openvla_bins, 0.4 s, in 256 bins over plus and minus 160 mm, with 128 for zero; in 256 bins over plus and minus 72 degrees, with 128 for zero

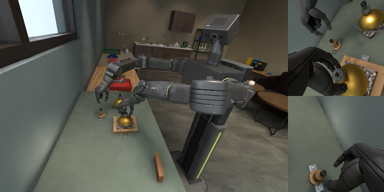R -247 30 769, -11 88 46, -67 27 -69, 19, tips 12 18 104, 12 61 105, 5 36 63, -8 34 56, -18 33 50. L -99 96 712, -9 88 46, 94 23 -25, 31, tips 13 -18 104, 20 -61 105, 5 -61 105, -8 -33 53, -18 -32 47. Base. Camera 512, 11 -88 -46

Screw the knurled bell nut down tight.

128 128 128 128 128 128 59 128 128 128 128 128 128 128 128 128 128 128 128 128 128 128 128 128 129 132 91 109 62 128 125 128 128 127 128 128 130 128 128 128 128 128 128 128 128 128 128
